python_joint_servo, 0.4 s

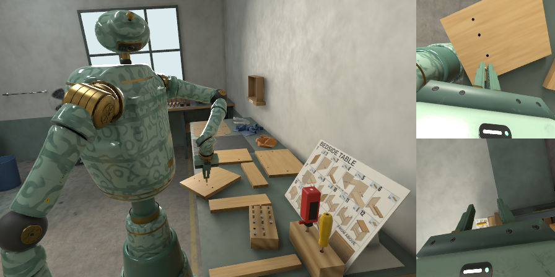R joints -20 46 -58 56 -62 -106 118, 167 -503 829, 97 -26 -1, -1 1 -100, 50. L joints 76 33 -125 121 91 -94 54, 241 203 906, -11 30 -95, 96 29 -2, 6. Torso joints 462. Base. Camera 448 -790 1443, -17 93 -32, 98 16 -7
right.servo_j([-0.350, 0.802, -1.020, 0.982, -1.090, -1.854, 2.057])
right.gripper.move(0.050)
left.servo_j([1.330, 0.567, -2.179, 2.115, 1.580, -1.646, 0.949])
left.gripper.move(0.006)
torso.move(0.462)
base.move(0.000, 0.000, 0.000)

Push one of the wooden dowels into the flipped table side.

right.servo_j([-0.349, 0.802, -1.020, 0.980, -1.090, -1.853, 2.058])
left.servo_j([1.273, 0.678, -2.192, 2.127, 1.641, -1.666, 1.208])
left.gripper.move(0.000)
